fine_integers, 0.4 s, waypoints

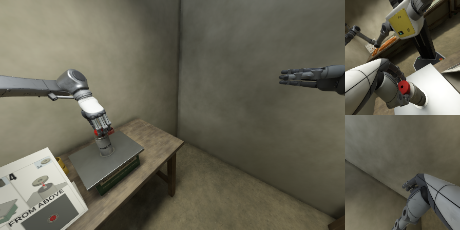R 506 -413 1231, 67 73 -11, 72 -68 -13, 104, tips 9 -10 133, 25 112 135, 7 113 135, -11 113 131. L 584 293 985, -1 0 -100, 61 79 0, 37, tips 14 -24 134, 25 -77 135, 7 -78 136, -11 -76 132. Base. Camera 143 -7 1302, 87 -7 -50, -8 -100 0
50559,-41323,123060,-18540,-6712,-15620,10370,876,-995,13308,2491,11223,13493,654,11267,13535,-1140,11307,13135,58411,29261,98457,-10142,-29681,43,3701,1424,-2410,13383,2482,-7672,13540,689,-7790,13600,-1103,-7622,13152,0,0,0

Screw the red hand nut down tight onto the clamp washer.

50739,-41454,122951,-18549,-6700,-15618,10370,877,-993,13308,2491,11221,13493,655,11266,13535,-1140,11305,13136,58597,29141,98414,-9987,-29772,177,1983,1536,-3588,13196,2391,-6910,13443,595,-7150,13422,-1102,-7046,13152,-4,10,6
